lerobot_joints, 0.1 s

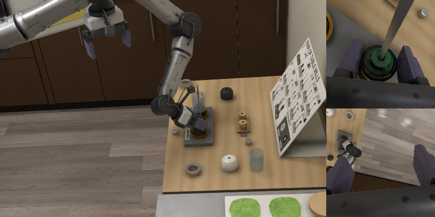R joints 94 8 -73 82 -88 108 -105, 524 34 1463, 0 0 -100, 0 -100 0, 94. L joints 8 45 -66 92 -11 -93 -27, 300 406 905, 26 75 -61, 96 -15 22, 55. Torso joints 637. Base. Camera 1762 -337 2127, -76 31 -57, 44 89 -11
{"right_j1.pos": 94.3, "right_j2.pos": 7.8, "right_j3.pos": -72.5, "right_j4.pos": 81.7, "right_j5.pos": -88.3, "right_j6.pos": 108.4, "right_j7.pos": -105.2, "right_grip.pos": 100, "left_j1.pos": 8.1, "left_j2.pos": 44.6, "left_j3.pos": -66.0, "left_j4.pos": 92.3, "left_j5.pos": -10.7, "left_j6.pos": -92.5, "left_j7.pos": -27.1, "left_grip.pos": 59, "t1.pos": 636.8, "forward.pos": 0.0, "left.pos": 0.0, "turn_left.pos": 0.0}

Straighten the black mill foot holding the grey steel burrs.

{"right_j1.pos": 94.3, "right_j2.pos": 7.8, "right_j3.pos": -72.5, "right_j4.pos": 81.7, "right_j5.pos": -88.3, "right_j6.pos": 108.4, "right_j7.pos": -105.2, "right_grip.pos": 100, "left_j1.pos": 8.1, "left_j2.pos": 44.8, "left_j3.pos": -65.9, "left_j4.pos": 92.9, "left_j5.pos": -10.6, "left_j6.pos": -92.8, "left_j7.pos": -27.3, "left_grip.pos": 48, "t1.pos": 636.8, "forward.pos": 0.0, "left.pos": 0.0, "turn_left.pos": 0.0}
